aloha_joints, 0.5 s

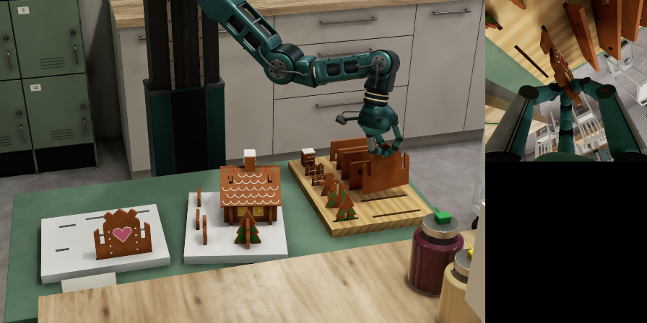R joints -46 43 64 -19 -108 -75, 447 401 182, -11 37 -92, -43 82 38, 4, tips 0 -8 151, 13 8 153, -7 4 151. Torso joints 811. Base. Camera 1893 -441 1030, -84 26 -47, 30 95 -1
[-0.799, 0.750, 1.117, -0.328, -1.893, -1.311, 0.03, 0.000, -0.008, 0.151, 0.013, 0.008, 0.153, -0.007, 0.004, 0.151, 0.811, 0.000, 0.000, 0.000]

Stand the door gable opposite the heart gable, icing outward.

[-0.372, 0.527, 1.670, 0.175, -1.931, -1.699, 0.00, 0.000, 0.001, 0.146, -0.005, -0.002, 0.142, 0.008, -0.004, 0.142, 0.811, 0.000, 0.000, 0.000]
